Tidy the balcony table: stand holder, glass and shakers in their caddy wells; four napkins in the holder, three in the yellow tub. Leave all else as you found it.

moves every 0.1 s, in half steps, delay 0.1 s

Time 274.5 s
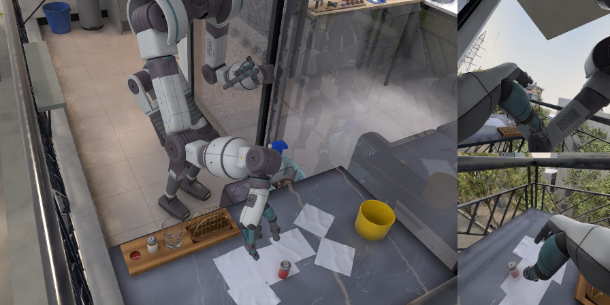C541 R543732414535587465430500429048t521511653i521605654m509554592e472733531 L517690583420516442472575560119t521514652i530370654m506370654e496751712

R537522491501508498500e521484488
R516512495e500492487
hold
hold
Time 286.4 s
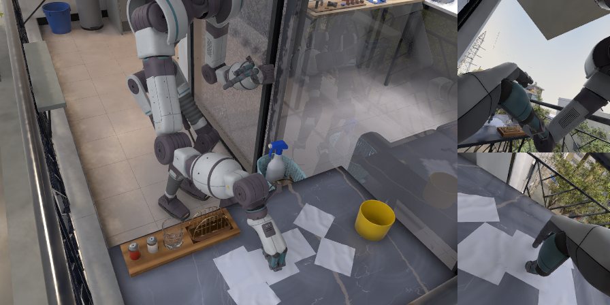C541 R548755419505600502542500409023t522527653i523587655m509554592e460732523 L516690583420516442472575560119t521514652i530370654m506370654e496751712

R500504500t499504500i500494500
Rt499504500i500494500
R500502500t500505500i500494500
R500502500t501505500i501494500
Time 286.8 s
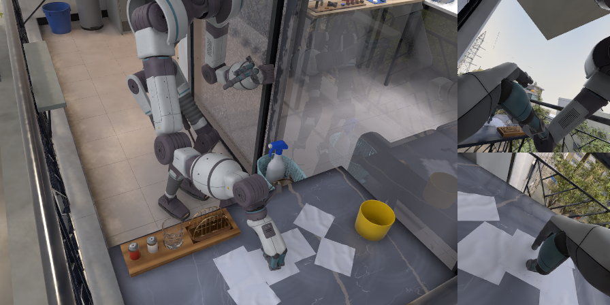C541 R548756419505600502542500409015t521531653i523580655m509554592e460732523 L516690583420516442472575560119t521514652i530370654m506370654e496751712

R500504500t500505500i501494500
R500506500t500505500i501494500
R500508500t500505500i501494500
Rt500505500i501494500
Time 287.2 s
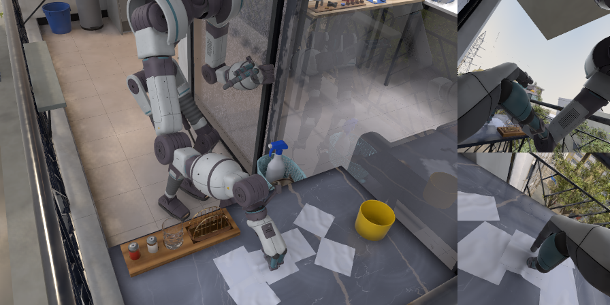C541 R548756419505600502542499409006t521537653i524573655m509554592e460732523 L516690583420516442472575560119t521514652i530370654m506370654e496751712

R500510500t500506500i501494500
Rt500506500i501493499
Rt500506499i501493498
Rt500507500
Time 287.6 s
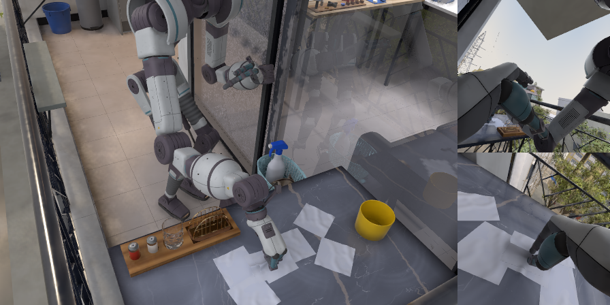C541 R548756419505600502542500409000t522542654i525566656m509554593e460732524 L516690583420516442472575560119t521514652i530370654m506370654e496751712

Rt500503499i500499500
Rt500506498i500495499m500500499
Rt501510497i501491497m500500496
Rt501511496i502489496
